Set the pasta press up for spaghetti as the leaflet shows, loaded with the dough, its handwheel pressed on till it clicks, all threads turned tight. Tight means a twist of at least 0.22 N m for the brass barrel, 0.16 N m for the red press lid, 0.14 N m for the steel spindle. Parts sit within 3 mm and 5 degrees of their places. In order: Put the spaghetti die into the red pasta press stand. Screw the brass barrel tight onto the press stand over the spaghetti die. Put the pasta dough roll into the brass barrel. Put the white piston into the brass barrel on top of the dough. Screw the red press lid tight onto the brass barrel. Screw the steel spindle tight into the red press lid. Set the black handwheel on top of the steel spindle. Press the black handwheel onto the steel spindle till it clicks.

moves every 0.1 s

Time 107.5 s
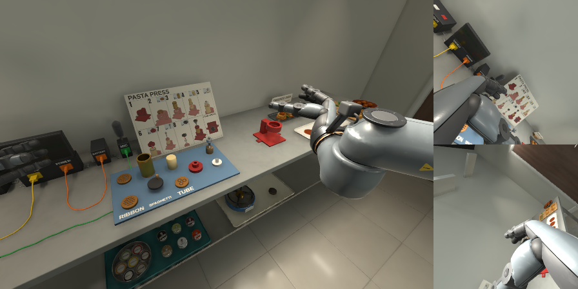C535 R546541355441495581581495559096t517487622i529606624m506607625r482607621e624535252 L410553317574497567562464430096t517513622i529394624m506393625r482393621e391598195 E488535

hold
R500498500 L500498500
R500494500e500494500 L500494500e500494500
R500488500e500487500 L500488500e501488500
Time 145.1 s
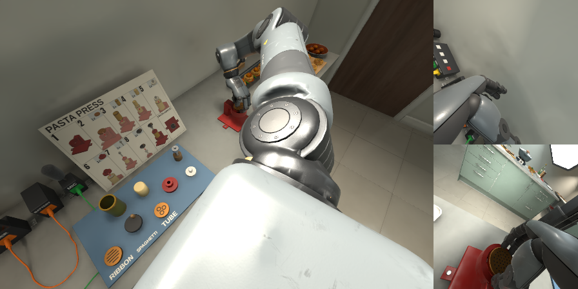C555 R528642403500600500556500417048t516510624i526576625m506574625r486543556e536548354 L373546232507497600593464493096t517513622i529394624m506393625r482393621e445591131 E444555

Rt500499500i500502500m500502500
Rt500498500i500503500m500503500
Rt500497500i500504500m500503500
Rt500495500i501509500m500510500r500499503
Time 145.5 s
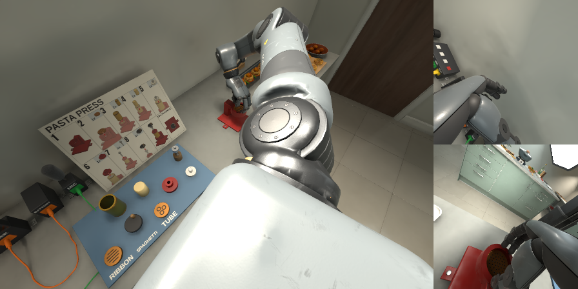C555 R528642403500600500556500417053t516509624i527580624m506577625r486543556e536548354 L373546232507497600593464493096t517513622i529394624m506393625r482393621e445591131 E444555

Rt500497500i501509500r500499505
Rt500499500i500505500m500508500r500499505
Rt500501500i500501500r500499505
Ri500499500m500501500r500499505
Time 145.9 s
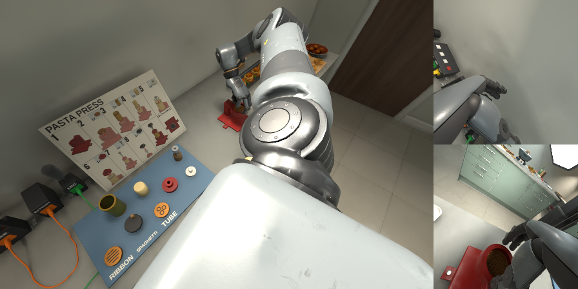C555 R528642403500600500556500417062t516507624i527586625m506586625r487541563e536548354 L373546232507497600593464493096t517513622i529394623m506393625r482393621e445591131 E444555

Rr500499504
Rm500499500r500499503
hold
hold
R500488499500501501500t500496500i500504500m500504500
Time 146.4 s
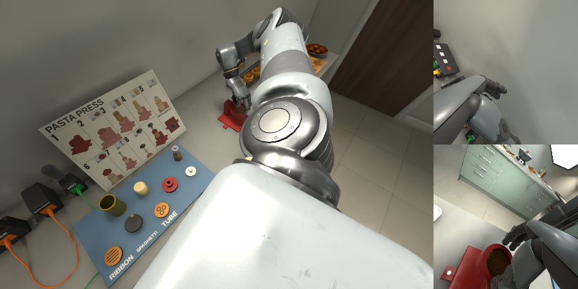C555 R528642403500600500556500417061t516508624i527586625m506586625r487540567e536548354 L373546232507497600593464493096t517513622i529394624m506393625r482393621e445591131 E444555

R499476498501502503500
R493470491503503508500
R485469482505505513500
R477473474505507516500
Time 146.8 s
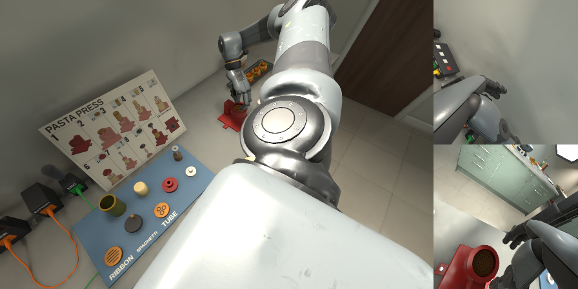C555 R524631399488599505551510415069t516504624i527589625m506590625r487540567e547536350 L373546232507497600593464493096t517513622i529394623m506393625r482393621e445591131 E444555

R470480469505507517500
R465487465504507517500
R463492464504506517500
R462496463503506517500
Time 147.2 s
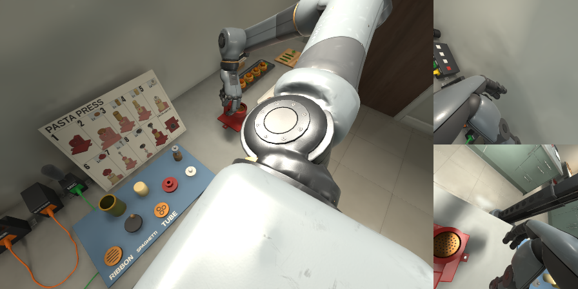C555 R509624385465593515537529412069t516504624i527589625m506590625r487540567e561528342 L373546232507497600593464493096t517513622i529394623m506393625r482393621e445591131 E444555

R462497462502506516500
R462499461502506515500
R461501461501506514500
R460502461500505512500
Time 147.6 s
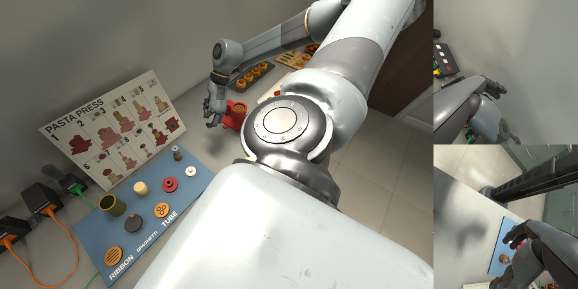C555 R491623368447582523521539410069t516504624i527589625m506590625r487540567e567526337 L373546232507497600593464493096t517513622i529394623m506393625r482393621e445591131 E444555

R461503462500504510500
R461504462499504509500
R460504462498504507500
R460504462497504504500
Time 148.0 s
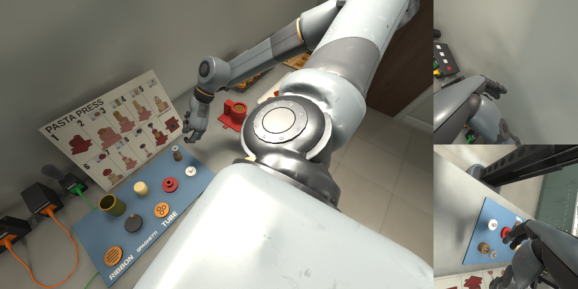C555 R473624352439575526510540409069t516504624i527589625m506590625r487540567e564527339 L373546232507497600593464493096t517513622i529394623m506393625r482393621e445591131 E444555

R461505461496504501500
R461505462496503499500e469508520
R460505463495503497500
R459504463494503494500
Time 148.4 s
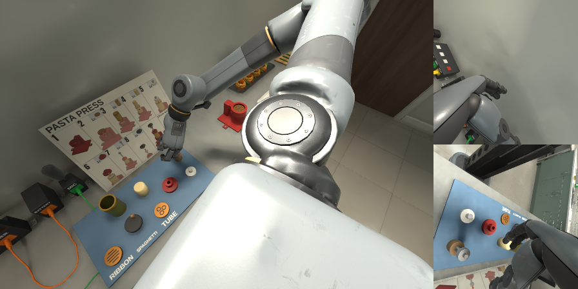C555 R456626335441577525506534406069t516504624i527589625m506590625r487540567e551531348 L373546232507497600593464493096t517513622i529394623m506393625r482393621e445591131 E444555

R460505462493504491500
R459504462493504490500
R459505463493503488500
R460506464492503486500e432504502
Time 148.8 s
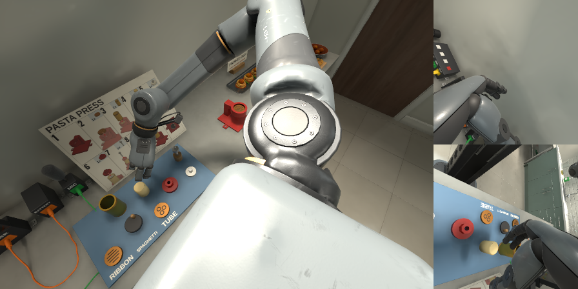C555 R439629318455587519505524403069t516504624i527589625m506590625r487540567e525534354 L373546232507497600593464493096t517513622i529394623m506393625r482393621e445591131 E444555

R461507464492503484500
R462507465492503484500
R464508467492503484500
R467509470492502484500
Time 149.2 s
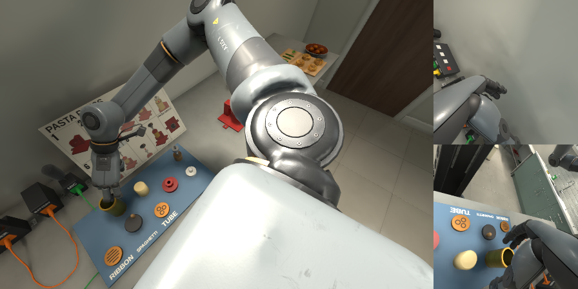C555 R423633303480597509505510401069t516504624i527589625m506590625r487540567e497538350 L373546232507497600593464493096t517513622i529394623m506393625r482393621e445591131 E444555

R470510474493502485500
R477512480495502488500
R485512486496501491500
R493508493
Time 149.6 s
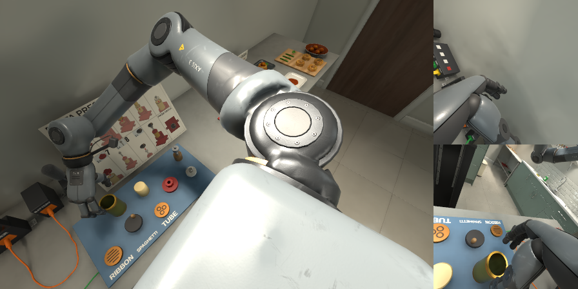C555 R413638293500600501503501400069t516504624i527589625m506590625r487540567e480547341 L373546232507497600593464493096t517513622i529394623m506393625r482393621e445591131 E444555

hold
hold
hold
hold
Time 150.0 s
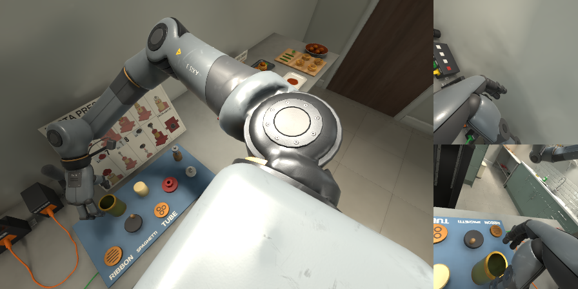C555 R412638293500600500503500400069t516504624i527589625m506590625r487540567e479547340 L373546232507497600593464493096t517513622i529394623m506393625r482393621e445591131 E444555

hold
R499509500t500505500i499494500m500495500
R499518501
R499522501t500505500i499495500m500495500
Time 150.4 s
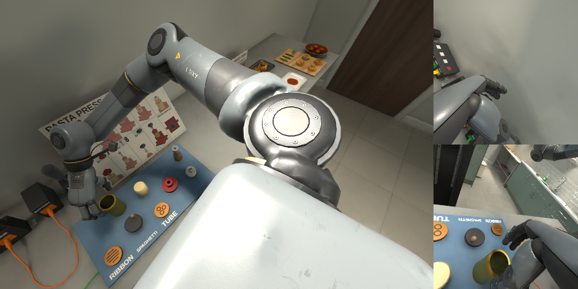C555 R412642293500600500503500400061t516507624i527585625m506586625r487540567e478550340 L373546232507497600593464493096t517513622i529394623m506393625r482393621e445591131 E444555

R499520500499500500500t500504500i500495500m500495500
R500515500t500504500i500495500m500495500
R500509500t500504500i500495500m500495500
Rt500504500i500495500m500495500
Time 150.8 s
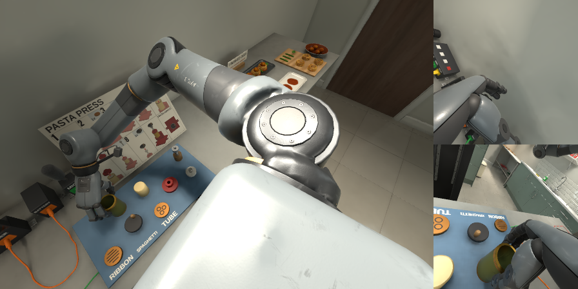C555 R412649293500600499503499400051t516512624i527579625m506580625r487540567e478555338 L373546232507497600593464493096t517513622i529394623m506393625r482393621e445591131 E444555

Rt500504500i500499500m500495500
Rt500499500i500501500m500498500
Rt501507500i500497500m500497499r500500499
Rt501515498i499492499m500494498r500500497
Rt502521497i499490499m500491498
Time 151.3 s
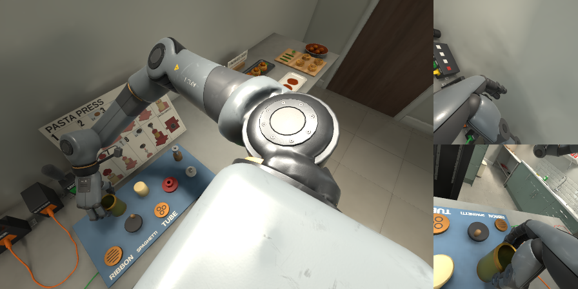C555 R412649293500600500503500400047t516514624i526578625m506577624r487540565e478555338 L373546232507497600593464493096t517513622i529394624m506393625r482393621e445591131 E444555

Rm500491498r500500497
Rt502520497i499488499m500489498r500500497
R501499500r500500497
R501491500i499489498r500500497
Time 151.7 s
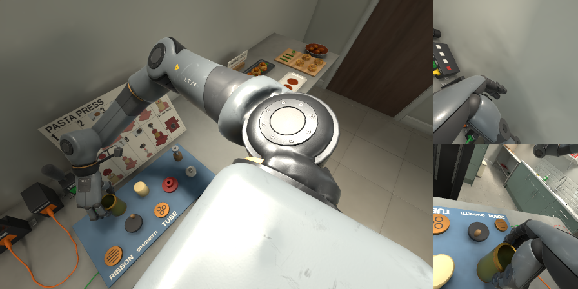C555 R412649293500600500503500400046t516514624i526577625m506576625r487540561e478555338 L373546232507497600593464493096t517513622i529394624m506393625r482393621e445591131 E444555

R502480501500499500500
R507471508500497500500t502521496r500501497
R515466516500494500500
R523466524500492500500
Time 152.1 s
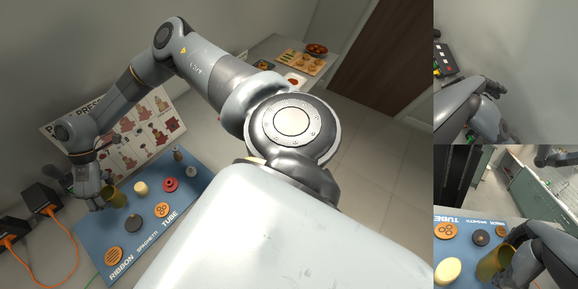C555 R417637298500600500510500400046t516514624i526577625m506576625r487541558e482548342 L373546232507497600593464493096t517513622i529394623m506393625r482393621e445591131 E444555

R530469530500491500500r500501499
R533472534500490499500e528477514
R534475536500490499500e529479512
R535478536500490499500e528482510
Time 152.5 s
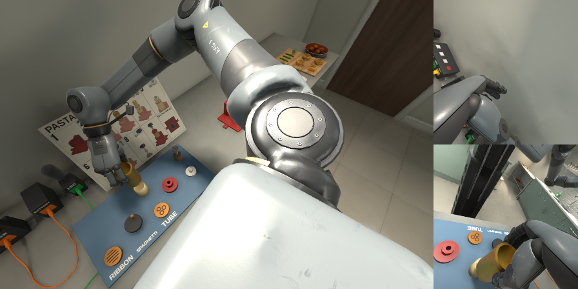C555 R431626313500600500524500403046t516514624i526577625m506576625r487542557e494538348 L373546232507497600593464493096t517513622i529394623m506393625r482393621e445591131 E444555

R536481536500490499500
R537482537500489500500
R537484538500489500500
R537486538500489499500
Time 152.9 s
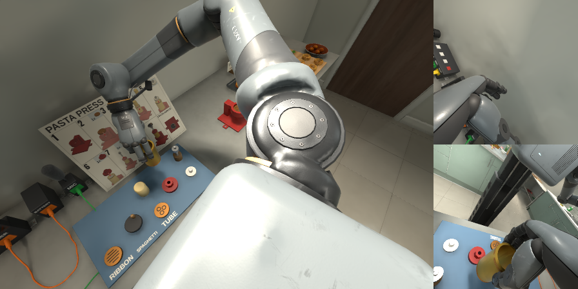C555 R447619330499600499539500408046t516514624i526577625m506576625r487542557e508532352 L373546232507497600593464493096t517513622i529394623m506393625r482393621e445591131 E444555

R538488537501489499500
R539489537501489499500
R539490537500489499500e525493500
R539492537500489499500e523493499
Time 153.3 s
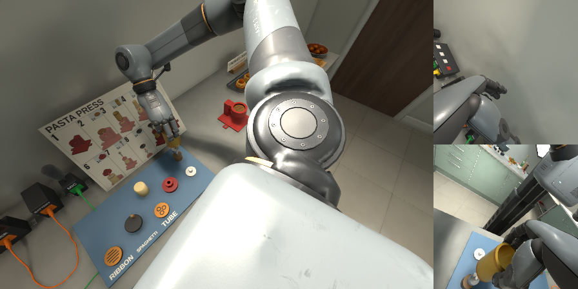C555 R463615346499600499554500416046t516514624i526577625m506576625r487542557e521529353 L373546232507497600593464493096t517513622i529394623m506393625r482393621e445591131 E444555

R540494537501489499500e523494498
R540495537501489499500e522497498
R540496537500488499500e522497497
R541498537500488499500e520498497
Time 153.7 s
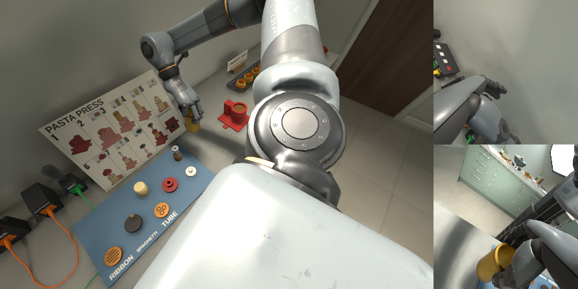C555 R481613362500600499568500426046t516514624i526577625m506576625r487542557e531527352 L373546232507497600593464493096t517513622i529394624m506393625r482393621e445591131 E444555

R541500536501488499500e519500497
R541501536501488500500e518498496
R541502536500488500500
R541503535501488499500
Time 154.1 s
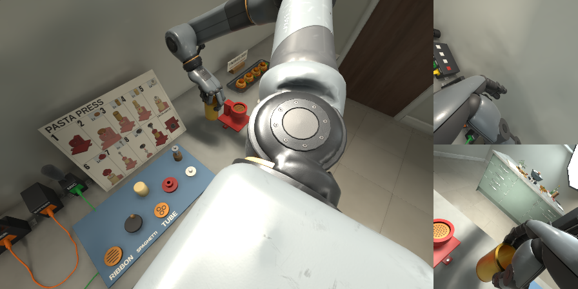C555 R498614378499600499580500440046t516514624i526577625m506576625r487542557e539527350 L373546232507497600593464493096t517513622i529394623m506393625r482393621e445591131 E444555

R542505535501487499500
R542506535501487499500
R541508534501487499500
R538509531501488500500
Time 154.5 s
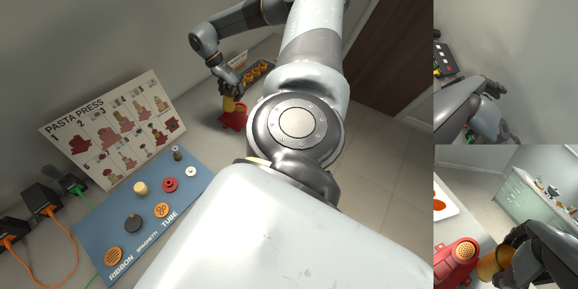C555 R516618393500600500590500456046t516514624i526577625m506576625r487542557e545528349 L373546232507497600593464493096t517513622i529394623m506393625r482393621e445591131 E444555

R534509528501489500500
R527508522501491499500
R520508516501493499500
R510504508
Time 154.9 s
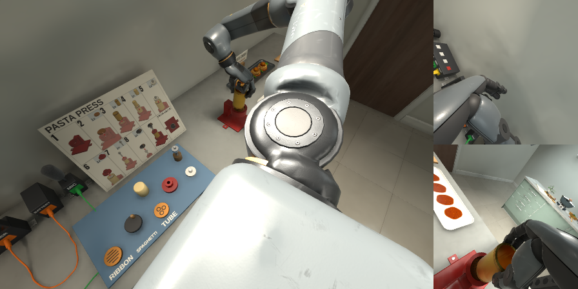C555 R527622401500600500595500467046t516514624i526577625m506576625r487542557e547530349 L373546232507497600593464493096t517513622i529394624m506393625r482393621e445591131 E444555

R503500502500499500500
hold
R500498499
hold
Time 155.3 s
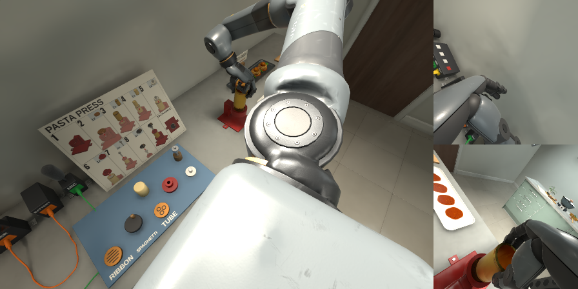C555 R527623402500600500595500468046t516514624i526577625m506576625r487542557e547530349 L373546232507497600593464493096t517513622i529394623m506393625r482393621e445591131 E444555

hold
R500499500
R501501501
R501503501
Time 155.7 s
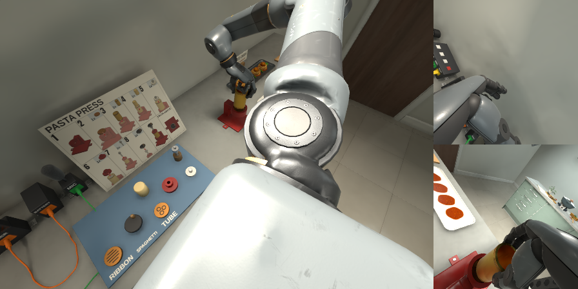C555 R528623402500600500595500468046t516514624i526577625m506576625r487542557e546530349 L373546232507497600593464493096t517513622i529394623m506393625r482393621e445591131 E444555

R501503501501500500500
R501503501
R501504500
R500503499
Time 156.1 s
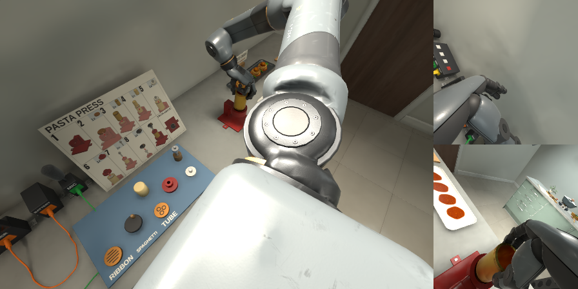C555 R528626403500600501595500468046t516514624i526577625m506576625r487542557e546531349 L373546232507497600593464493096t517513622i529394623m506393625r482393621e445591131 E444555

R500502499
R500503500
R500504500
R500504499
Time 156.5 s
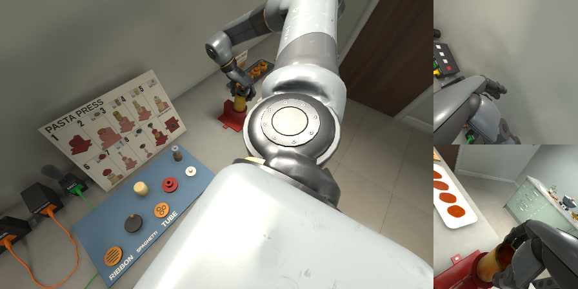C555 R528628403500600501595500468046t517514624i526577625m506576625r487542557e545532350 L373546232507497600593464493096t517513622i529394623m506393625r482393621e445591131 E444555

R500503499
R500498499
hold
hold
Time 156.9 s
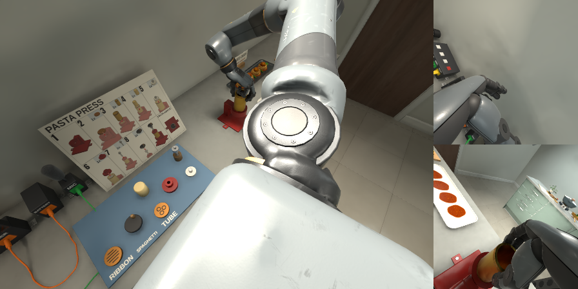C555 R528628403500600500595500468046t517514623i526577624m506576625r487542557e544532350 L373546232507497600593464493096t517513622i529394624m506393625r482393621e445591131 E444555

hold
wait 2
R500498499500507500500
R500498499499517500500t500520497i500491499m500491497r500501499
R500498499499532500500t500518497m500492497
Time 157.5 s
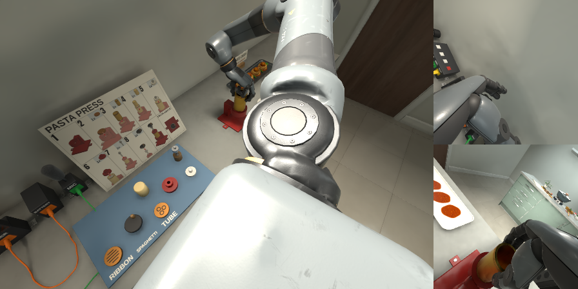C555 R528628403500600500590500457046t517514624i526577624m506576625r486542557e543533351 L373546232507497600593464493096t517513622i529394623m506393625r482393621e445591131 E444555

R500499499500546501500
R499499499500552501500t501517498i500492499m500493498
R499498499500552501500
R499498499500552501500
